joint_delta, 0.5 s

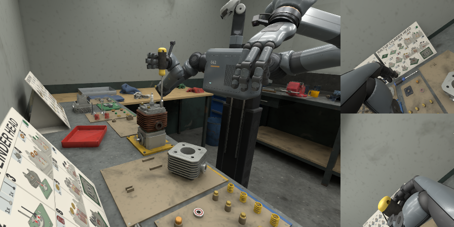R joints 22 46 -31 140 1 -44 139, 521 -21 367, 35 93 0, 93 -35 1, 25, tips 17 23 124, 25 65 125, 6 65 124, -14 63 120. L joints 24 103 -3 118 90 -70 36, 539 370 327, 0 0 -100, -100 0 0, 96, tips 17 13 122, 29 -106 123, 6 -107 125, -18 -107 121. Torso joints 670. Base. Camera 976 585 379, -62 -73 -29, -77 64 4

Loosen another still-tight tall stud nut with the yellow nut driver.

R635760426413878885398485t507547477i498472488m500488496r500495498 L501499498499499500499500t500500500i500500500m500500500r500500500
